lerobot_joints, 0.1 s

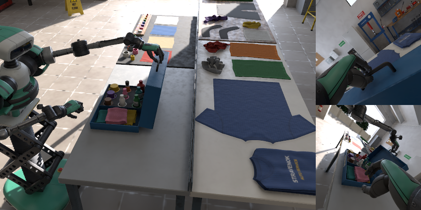R joints 80 79 -76 130 119 -30 -37, 416 -94 1012, 17 43 -88, 34 82 47, 30, tips 15 24 124, 24 69 125, 6 69 125, -10 40 66, -21 39 59. L joints 105 23 -72 35 62 -45 15, 821 264 1169, 46 0 -89, -89 -1 -46, 0, tips 15 -38 124, 24 -53 125, 6 -51 125, -10 -40 66, -21 -39 59. Torso joints 239. Base. Camera 1016 -1335 2002, -10 81 -58, 99 13 0
{"right_j1.pos": 79.9, "right_j2.pos": 79.3, "right_j3.pos": -75.5, "right_j4.pos": 129.9, "right_j5.pos": 118.8, "right_j6.pos": -30.4, "right_j7.pos": -36.7, "right_grip.pos": 31, "right_thumb_x.pos": 15.0, "right_thumb_y.pos": 24.5, "right_thumb_z.pos": 124.2, "right_index_x.pos": 24.0, "right_index_y.pos": 69.0, "right_index_z.pos": 125.2, "right_middle_x.pos": 6.2, "right_middle_y.pos": 69.2, "right_middle_z.pos": 125.1, "right_ring_x.pos": -9.6, "right_ring_y.pos": 40.4, "right_ring_z.pos": 65.9, "right_little_x.pos": -20.9, "right_little_y.pos": 39.3, "right_little_z.pos": 59.3, "left_j1.pos": 105.1, "left_j2.pos": 22.9, "left_j3.pos": -72.1, "left_j4.pos": 34.8, "left_j5.pos": 62.2, "left_j6.pos": -44.5, "left_j7.pos": 15.3, "left_grip.pos": 0, "left_thumb_x.pos": 15.4, "left_thumb_y.pos": -38.4, "left_thumb_z.pos": 124.1, "left_index_x.pos": 23.9, "left_index_y.pos": -52.8, "left_index_z.pos": 125.2, "left_middle_x.pos": 6.2, "left_middle_y.pos": -50.7, "left_middle_z.pos": 124.9, "left_ring_x.pos": -9.8, "left_ring_y.pos": -40.0, "left_ring_z.pos": 65.8, "left_little_x.pos": -21.1, "left_little_y.pos": -38.7, "left_little_z.pos": 59.2, "t1.pos": 238.6, "forward.pos": 0.0, "left.pos": 0.0, "turn_left.pos": 0.0}

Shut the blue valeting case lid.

{"right_j1.pos": 79.9, "right_j2.pos": 79.4, "right_j3.pos": -75.5, "right_j4.pos": 130.1, "right_j5.pos": 118.8, "right_j6.pos": -30.4, "right_j7.pos": -36.7, "right_grip.pos": 31, "right_thumb_x.pos": 15.2, "right_thumb_y.pos": 24.7, "right_thumb_z.pos": 124.4, "right_index_x.pos": 24.0, "right_index_y.pos": 69.0, "right_index_z.pos": 125.1, "right_middle_x.pos": 6.2, "right_middle_y.pos": 69.1, "right_middle_z.pos": 125.2, "right_ring_x.pos": -9.6, "right_ring_y.pos": 40.5, "right_ring_z.pos": 65.9, "right_little_x.pos": -20.7, "right_little_y.pos": 39.2, "right_little_z.pos": 59.3, "left_j1.pos": 105.1, "left_j2.pos": 23.2, "left_j3.pos": -72.2, "left_j4.pos": 35.3, "left_j5.pos": 62.1, "left_j6.pos": -44.7, "left_j7.pos": 15.6, "left_grip.pos": 0, "left_thumb_x.pos": 16.4, "left_thumb_y.pos": -53.8, "left_thumb_z.pos": 117.6, "left_index_x.pos": 22.0, "left_index_y.pos": -45.2, "left_index_z.pos": 122.1, "left_middle_x.pos": 5.6, "left_middle_y.pos": -44.3, "left_middle_z.pos": 121.4, "left_ring_x.pos": -9.8, "left_ring_y.pos": -40.0, "left_ring_z.pos": 63.2, "left_little_x.pos": -20.5, "left_little_y.pos": -38.7, "left_little_z.pos": 57.1, "t1.pos": 238.6, "forward.pos": 0.0, "left.pos": 0.1, "turn_left.pos": 0.0}
